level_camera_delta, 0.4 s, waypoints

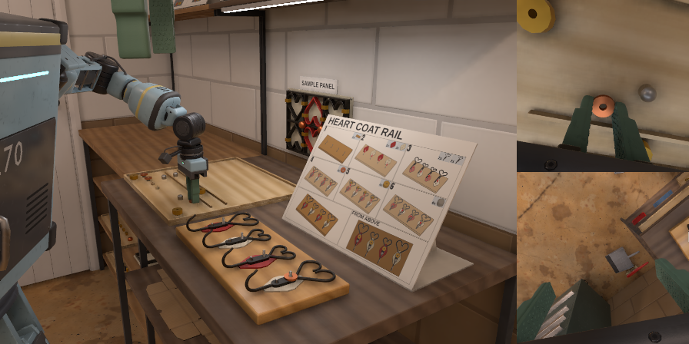R -87 -1 376, 0 100 0, -4 0 100, 110. L -195 434 1209, 0 100 0, -48 0 88, 22. Base. Camera 457, 0 29 96, 100 2 0

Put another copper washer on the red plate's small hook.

R500500500 L587472384500500500491 B500500500
